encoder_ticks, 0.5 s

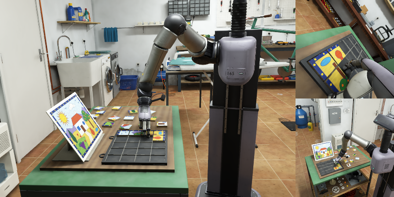R joints 125 14 -38 116 -71 47 30, 388 -354 833, -7 -4 -100, 96 27 -8, 63, tips 13 1 105, 20 77 106, 5 77 105, -8 34 53. Torso joints 769. Base. Camera 1337 -6 1266, -91 -32 -27, -33 94 -4
3471,2212,1618,3369,1240,2585,2393,63,13,1,105,20,77,106,5,77,105,-8,34,53,769,0,0,2048

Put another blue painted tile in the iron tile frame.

3508,2200,1590,3386,1202,2588,2426,64,13,1,105,20,77,105,5,77,105,-8,34,55,769,0,0,2048
